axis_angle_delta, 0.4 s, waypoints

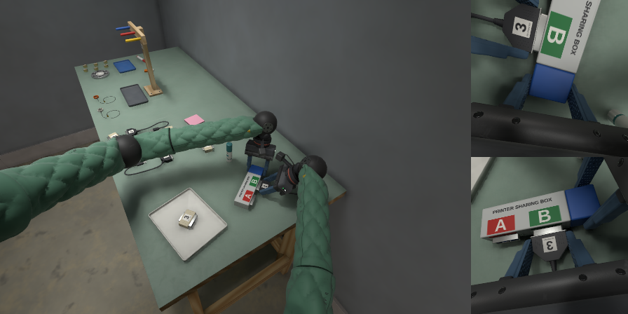R 802 369 23, -46 50 -73, 75 67 -1, 53. L 819 455 19, -19 -18 -97, -68 73 0, 57. Camera 415 -72 748, 35 61 -71, 88 -48 2

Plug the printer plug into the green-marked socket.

right position: 0.2 -0.1 0.1; rotation: -0.55 -0.64 0.53 0.3; gripper: 4.3
left position: -0.2 0.1 0.0; rotation: -0.04 0.16 -0.99 2.0; gripper: 4.6
